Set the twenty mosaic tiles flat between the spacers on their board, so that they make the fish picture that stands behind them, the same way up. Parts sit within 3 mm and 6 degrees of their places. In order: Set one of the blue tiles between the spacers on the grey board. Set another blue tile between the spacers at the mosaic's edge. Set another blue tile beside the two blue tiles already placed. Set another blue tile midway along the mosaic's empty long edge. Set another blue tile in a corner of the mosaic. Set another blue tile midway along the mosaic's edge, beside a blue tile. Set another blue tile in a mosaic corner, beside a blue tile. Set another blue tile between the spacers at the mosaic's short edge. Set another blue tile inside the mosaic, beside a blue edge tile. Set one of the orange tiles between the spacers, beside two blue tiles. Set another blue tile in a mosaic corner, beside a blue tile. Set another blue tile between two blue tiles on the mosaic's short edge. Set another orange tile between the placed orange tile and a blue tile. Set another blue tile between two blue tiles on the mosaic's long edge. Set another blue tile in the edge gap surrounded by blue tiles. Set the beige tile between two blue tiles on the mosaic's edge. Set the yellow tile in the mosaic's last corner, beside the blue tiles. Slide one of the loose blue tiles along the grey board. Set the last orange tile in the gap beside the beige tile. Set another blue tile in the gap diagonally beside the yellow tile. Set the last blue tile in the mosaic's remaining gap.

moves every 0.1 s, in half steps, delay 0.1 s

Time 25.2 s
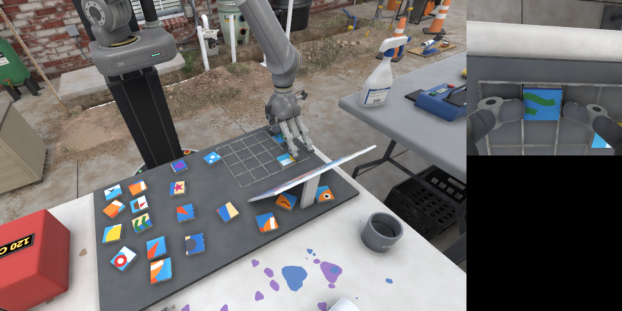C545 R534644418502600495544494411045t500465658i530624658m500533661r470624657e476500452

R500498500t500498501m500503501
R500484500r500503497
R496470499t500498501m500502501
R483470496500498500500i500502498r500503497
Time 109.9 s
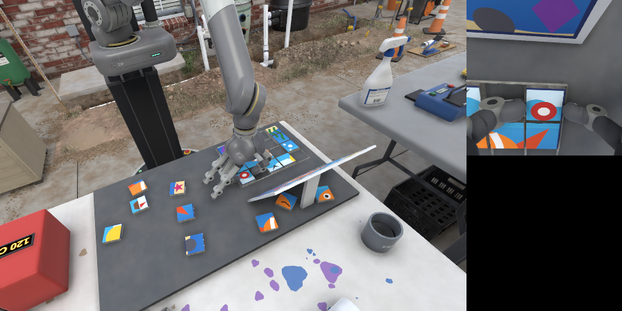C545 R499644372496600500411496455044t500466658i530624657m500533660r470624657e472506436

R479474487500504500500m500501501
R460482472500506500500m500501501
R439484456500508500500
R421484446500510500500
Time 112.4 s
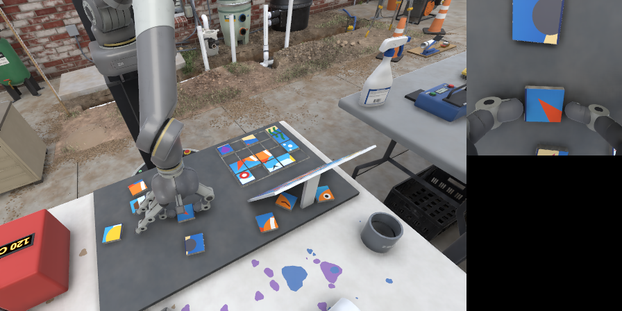C545 R455645342496600499403496474050t500462659i530625657m500536662r470625657e454505412

Rt500505499m500490499
Rm500496499
Rm500496499
Rt500505499m500499499
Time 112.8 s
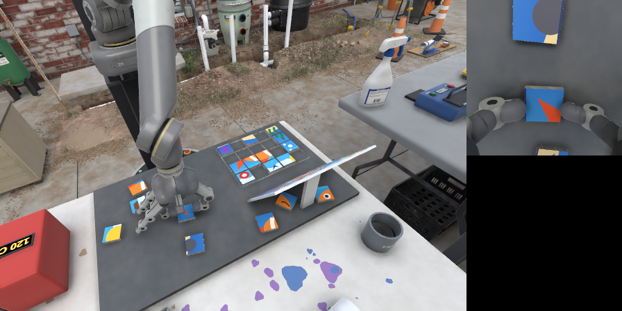C545 R455645342496600499403496474040t500467658i530625657m500529661r470625657e454505412

Rt500503499i500498501m500497498r500498501
Ri500495504r500496504
Ri500494505r500494505
Ri500496503m500496499r500494505
Ri500496504
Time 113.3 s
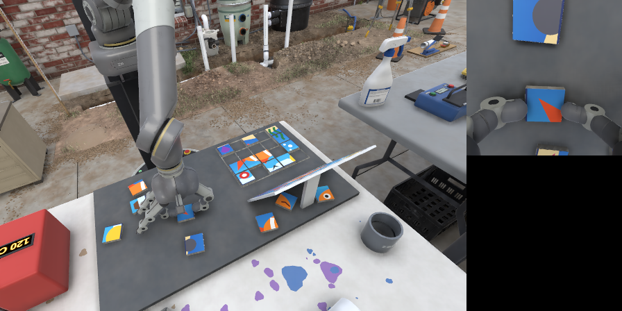C545 R455645342496600499403496474039t500468658i530620660m500530660r470621660e454505412

Ri500496503r500496503
R500498500
R500484500
R502472500500498500500
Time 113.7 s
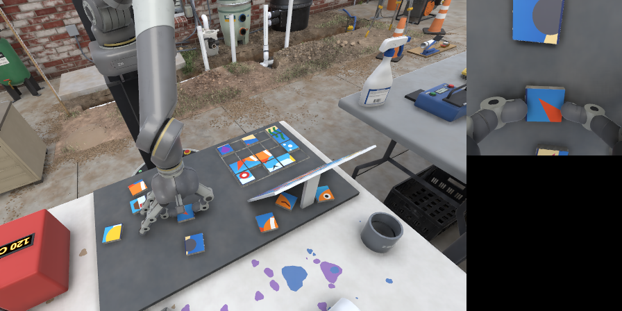C545 R455644342496600499403496474039t500468658i530615665m500530661r470616664e454504413

R504474507500488500500
R505484514500476502500
R512488519500458502500
R518490529500444500500
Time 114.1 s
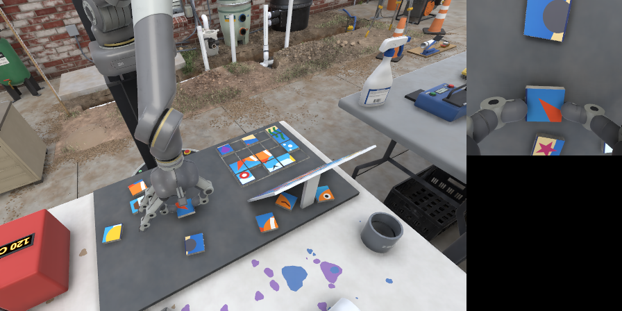C545 R456639344496600498406496465039t500468658i530615664m500530661r470615665e453500415

R522490538500434500500
R525490543500426500500
R526492543500424500500
R526492543502424500500
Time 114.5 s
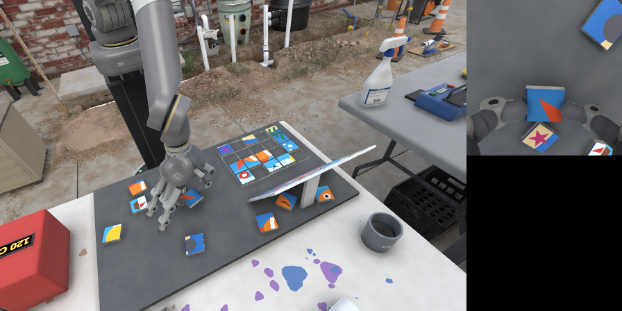C545 R461637352497600496435495424039t500468658i530615664m500530661r470615665e450493417

R526494545502424500500
R525496543500424500500
R525498543500424500500
R526498543500424500500
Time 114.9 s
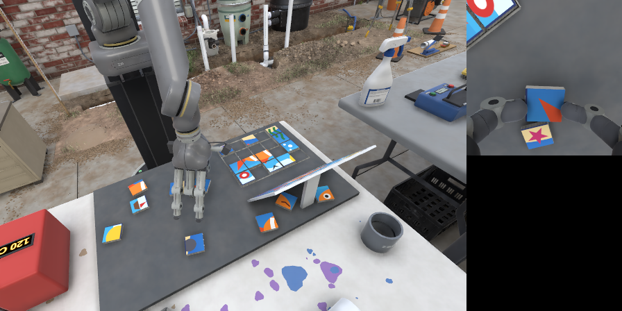C545 R467636361499600495490495401039t500468658i530615664m500530661r470615665e446487418

R526498545500426500500
R526498543500426498500
R525500543500424498500
R525502543500424500500
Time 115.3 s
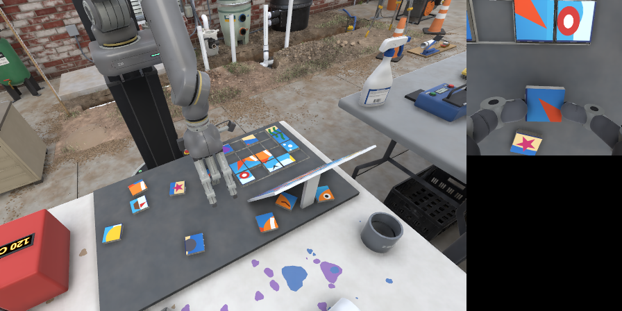C545 R473636373503600495554494416039t500468658i530615664m500530661r470615665e441482418

R527502542500424500500
R526504543502424500500
R525504543500424498500
R525506543500424498500
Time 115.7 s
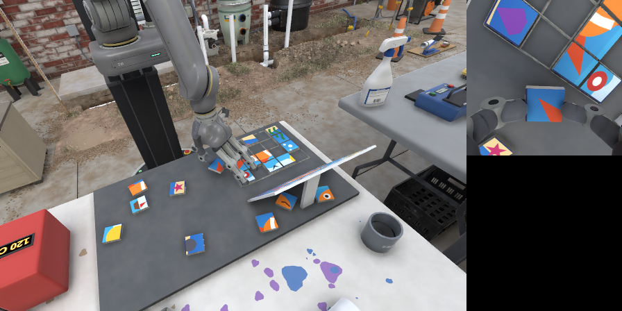C545 R479636381505600497589494455039t500468658i530615664m500530661r470615665e439482417

R525506543500424500500
R525508541502426500500
R523510534502436499500
R516512527500448498500
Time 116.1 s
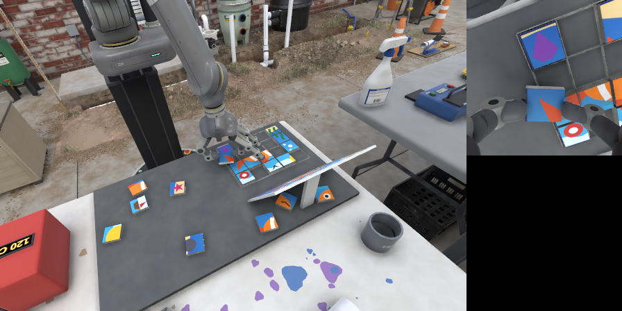C545 R485638392506600502598494519039t500468658i530615664m500530661r470615665e437484414

R511510521500462498500
R507508514500476500500
R501504504500490500500
hold
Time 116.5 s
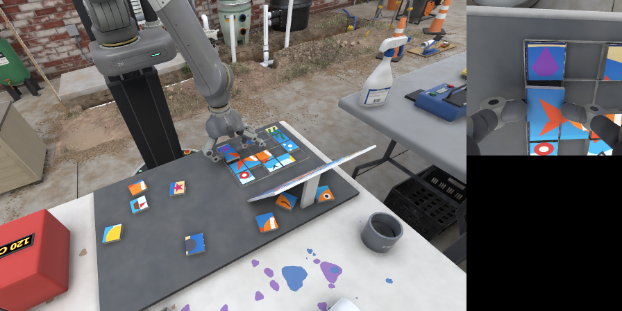C545 R487640396506600503590493543039t500468658i530615664m500530661r470615665e438485413

hold
R500500500500500500500
R500502500
R500510500
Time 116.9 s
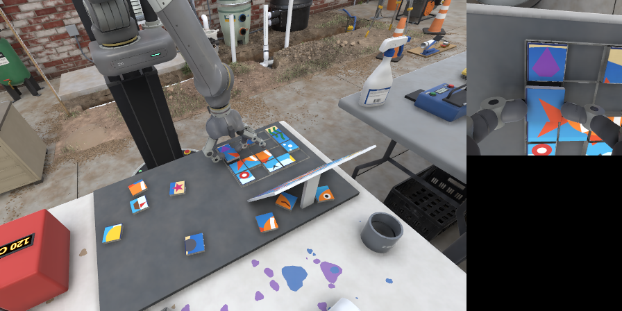C545 R487641396506600503589493544039t500468658i530615664m500530661r470615665e438486412

R500516498
R500516498
R500510500
R500506500
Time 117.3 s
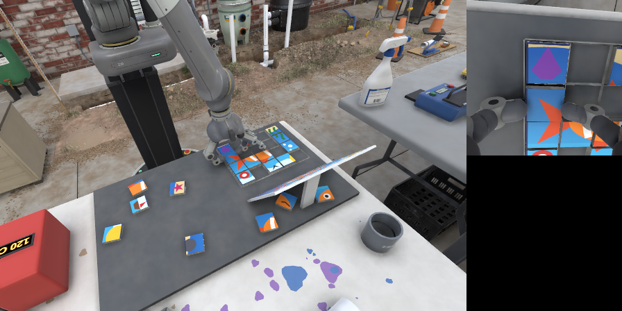C545 R487644396506600503589493544039t500468658i530615664m500530661r470615665e439488412

R500502500
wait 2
Rt500501500m500498500
Rt500501500m500499500
Rt500498500m500502500
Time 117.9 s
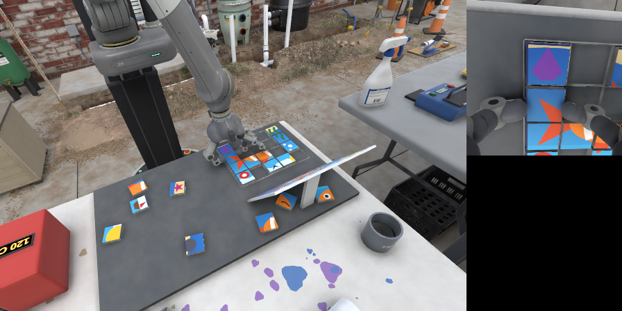C545 R487644396506600503589493544039t500468658i530615664m500530661r470615665e439488411

hold
Ri500501499r500501499
Ri500505496r500505496
Ri500507495r500507494
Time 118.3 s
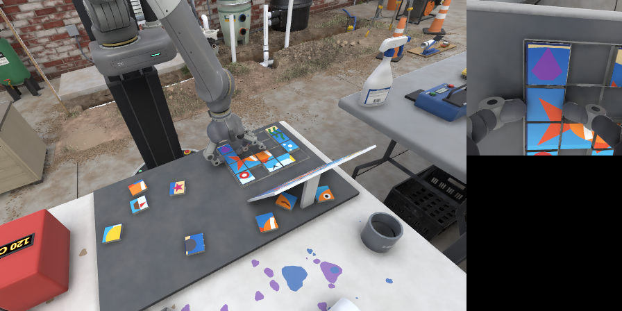C545 R487644396506600503589493544043t500466658i530615664m500532661r470616664e439488411

Ri500507495r500507494
Ri500505496m500500499r500505496
hold
hold
R500484500t500496501i500501499m500504501
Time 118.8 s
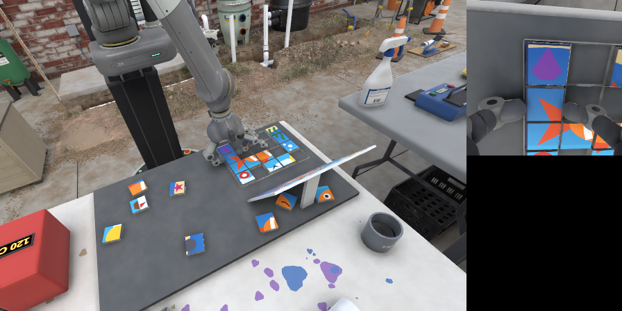C545 R487644396506600503589493544043t500466658i530624658m500532660r470624657e439488411

R496470499
R483470494500498500500t500497501
R468476488
R444480478500496500500
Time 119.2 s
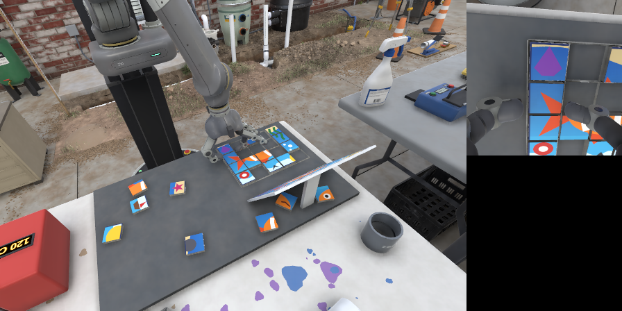C545 R486639395506600503589493545049t500463659i530624657m500535661r470624657e436485412

R421480470500494502500
R404482464500494502500
R392486461500492502500
R388492461500492502500
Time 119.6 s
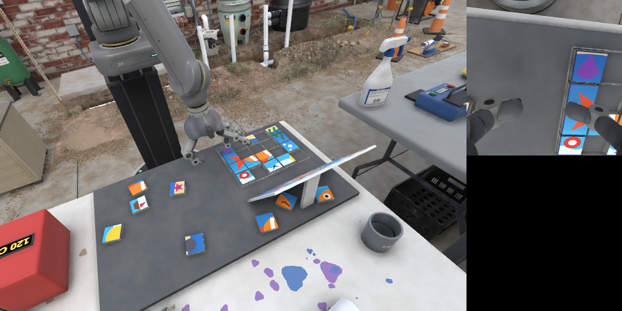C545 R469635389505600503587494548050t500463659i530624657m500536661r470624657e424479410

R389496459500494502500
R389498459500494502500
R389502459500492502500
R387508458500492502500
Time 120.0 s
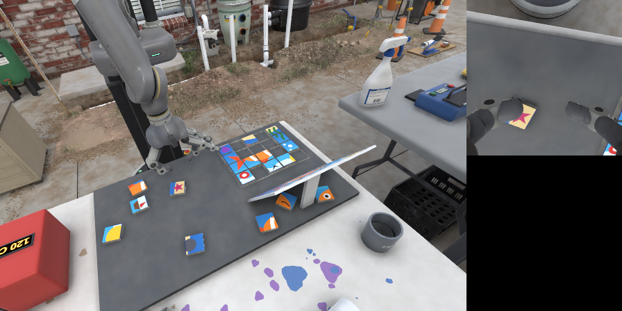C545 R444634380505600502584495554050t500463659i530624657m500536661r470624657e406477406

R390512461500494502500
R406514465500494502500
R426516474500496502500
R449516481500498502500
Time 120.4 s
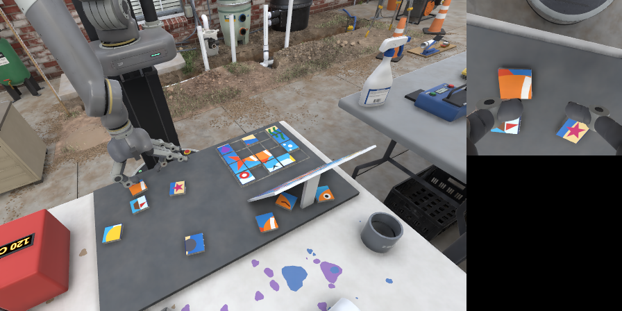C545 R418636370504600503581495559050t500463659i530624657m500536661r470624657e387479403

R468514486500498502500
R485510494
hold
hold
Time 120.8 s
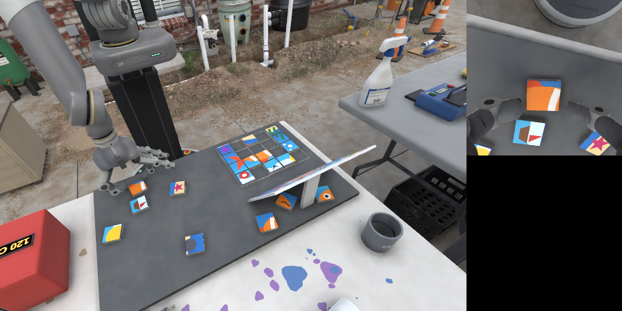C545 R412639368503600503580496560050t500463659i530624657m500536661r470624657e385481401

hold
R502512500
R501524502
R501524502
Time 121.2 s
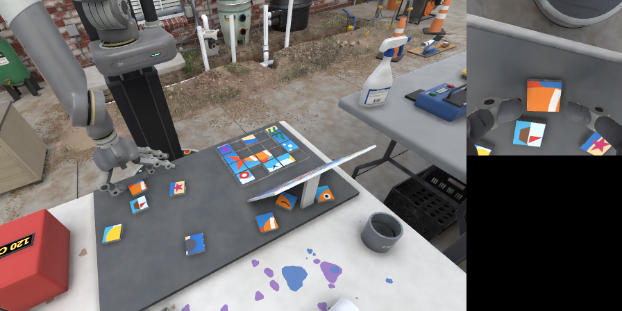C545 R412640368503600503580496560050t500463659i530624657m500536661r470624657e385482401

R500518500
hold
R500502500
hold
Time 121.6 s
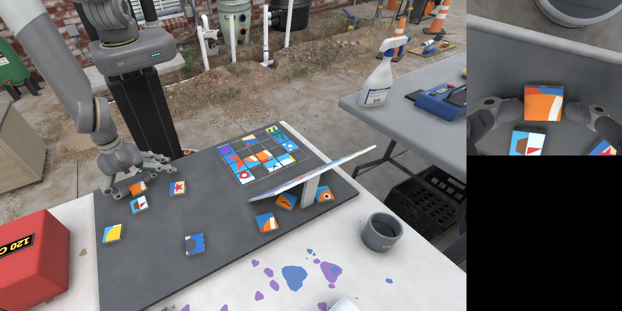C545 R413644368503600503580496560050t500463659i530624657m500536661r470624657e387485398

hold
Rt500504499m500495499
Rt500505499
hold
Rm500495500
